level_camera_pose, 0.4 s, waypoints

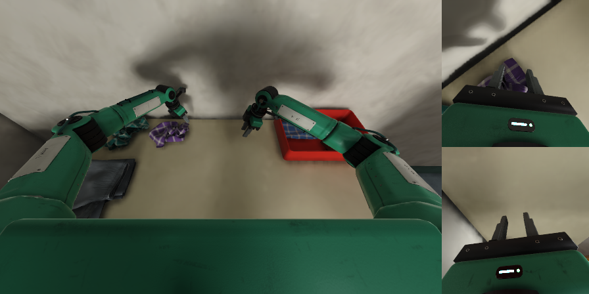R 119 567 496, -29 96 -2, 6 0 -100, 35. L -218 630 655, 21 96 20, 71 -1 -71, 48. Base. Head 0 54. Camera 706, 0 82 58, 100 0 0
R530642374471596498506500400035 L446658414521596520571499429048 B500500500 E500500

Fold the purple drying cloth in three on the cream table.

L446663417520596521574499433048 E499500
